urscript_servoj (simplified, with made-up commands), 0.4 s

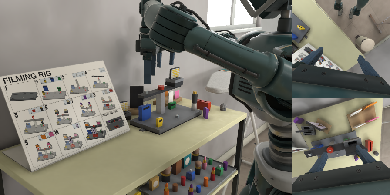R joints 92 80 -73 77 -95 107 29, 410 -572 262, 2 -1 -100, -55 -84 0, 90. L joints 113 12 -89 88 -67 96 -103, 416 -12 323, 0 0 -100, 0 100 0, 110. Torso joints 488. Base. Camera 296 927 534, 13 -95 -29, -99 -14 1
right: servoj([1.6039, 1.3927, -1.2776, 1.3361, -1.6509, 1.8731, 0.5079])
right: rq_move(47)
left: servoj([1.9772, 0.2094, -1.5576, 1.5318, -1.1761, 1.6805, -1.7946])
left: rq_move(0)
set_torso([0.488])
set_base([0.000, 0.000, 0.0000])

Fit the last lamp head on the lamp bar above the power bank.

right: servoj([1.5525, 1.1619, -1.3108, 1.2220, -1.6970, 1.7622, 0.6881])
set_base([0.000, 0.000, -0.0001])
